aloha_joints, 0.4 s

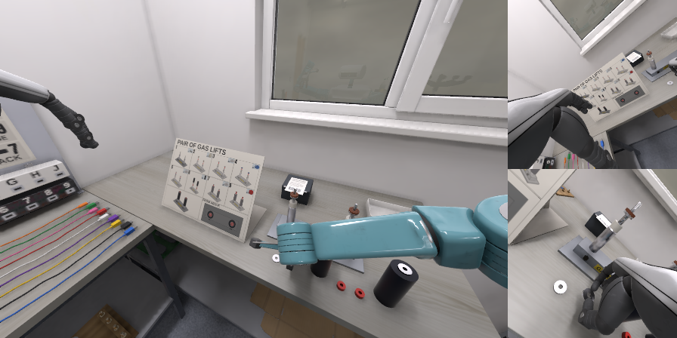R joints 109 12 -111 103 -126 84 -64, 542 -32 32, 0 -1 -100, 95 -30 0, 9, tips 18 29 107, 18 62 109, 6 44 63. L joints 156 79 -81 118 104 -109 41, 380 364 398, 0 0 -100, -100 0 0, 96, tips 15 12 123, 21 -106 124, 4 -106 125. Torso joints 172. Base. Head 12 29. Camera 219 19 500, 86 18 -48, 21 -98 0
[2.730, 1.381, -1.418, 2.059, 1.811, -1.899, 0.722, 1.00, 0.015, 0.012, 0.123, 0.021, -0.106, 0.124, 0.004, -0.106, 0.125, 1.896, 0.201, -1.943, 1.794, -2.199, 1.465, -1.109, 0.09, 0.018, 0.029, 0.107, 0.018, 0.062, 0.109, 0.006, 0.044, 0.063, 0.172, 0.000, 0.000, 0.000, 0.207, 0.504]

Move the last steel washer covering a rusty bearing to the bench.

[2.730, 1.381, -1.418, 2.060, 1.811, -1.898, 0.722, 1.00, 0.015, 0.012, 0.123, 0.021, -0.106, 0.124, 0.004, -0.106, 0.125, 1.832, 0.181, -1.986, 1.753, -2.265, 1.428, -1.080, 0.00, 0.018, 0.035, 0.104, 0.020, 0.053, 0.104, 0.006, 0.044, 0.063, 0.172, 0.000, 0.000, 0.000, 0.207, 0.504]
